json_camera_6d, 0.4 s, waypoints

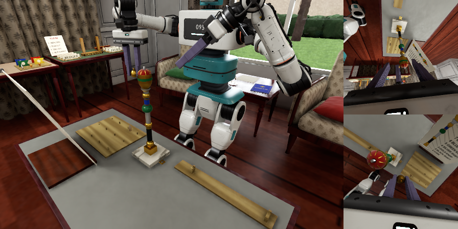R -159 -176 812, 1 88 48, -95 -14 28, 29. L 45 -186 662, -66 48 58, -38 44 -81, 80. Camera 604, -1 -88 -48
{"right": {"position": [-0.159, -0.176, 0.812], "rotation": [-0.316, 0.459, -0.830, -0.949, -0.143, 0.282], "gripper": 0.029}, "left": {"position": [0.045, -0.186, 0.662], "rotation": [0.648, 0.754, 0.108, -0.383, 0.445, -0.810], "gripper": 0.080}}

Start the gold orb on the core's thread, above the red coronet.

{"right": {"position": [-0.130, -0.221, 0.740], "rotation": [-0.251, 0.467, -0.848, -0.968, -0.110, 0.226], "gripper": 0.001}, "left": {"position": [0.045, -0.186, 0.662], "rotation": [0.648, 0.754, 0.108, -0.383, 0.445, -0.809], "gripper": 0.080}}
